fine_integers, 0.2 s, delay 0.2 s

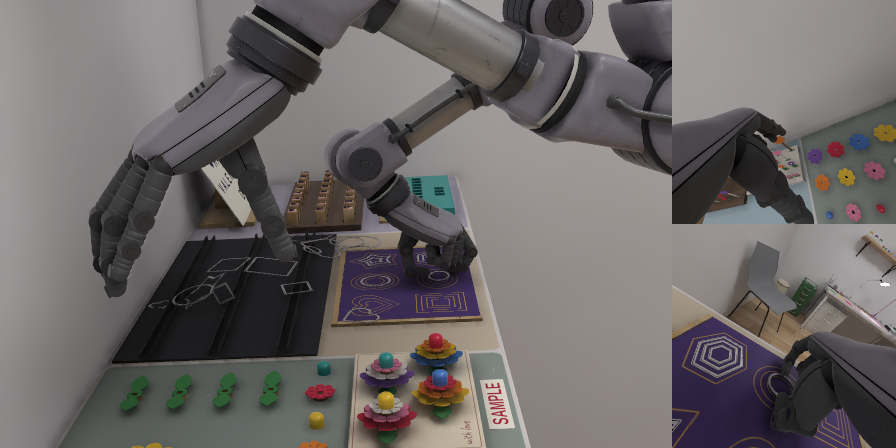R 29 -315 2, -4 -6 -100, -95 32 2, 13, tips 15 28 108, 23 68 110, 5 45 65, -12 42 57, -28 40 52. L 394 281 283, 0 0 -100, -100 0 0, 96, tips 15 12 123, 26 -105 124, 5 -106 125, -16 -106 122, -40 -102 103. Base. Camera 429 930 500, -19 -94 -30, -97 22 -7
2935,-31549,176,17926,-24892,395,1329,1513,2792,10811,2277,6761,10978,500,4482,6476,-1165,4181,5720,-2761,3964,5240,39376,28120,28275,22224,-22198,7,9600,1501,1198,12309,2592,-10543,12443,500,-10620,12530,-1612,-10636,12167,-3972,-10203,10318,0,0,0

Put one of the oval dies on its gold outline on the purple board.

2992,-31547,-19,17911,-24882,491,1461,1517,2692,10811,2277,6864,10977,500,4490,6478,-1146,4132,5784,-2739,3972,5233,39373,28137,28278,22226,-22194,2,9600,1500,1198,12308,2592,-10543,12443,500,-10620,12530,-1612,-10636,12167,-3973,-10203,10318,1,3,0
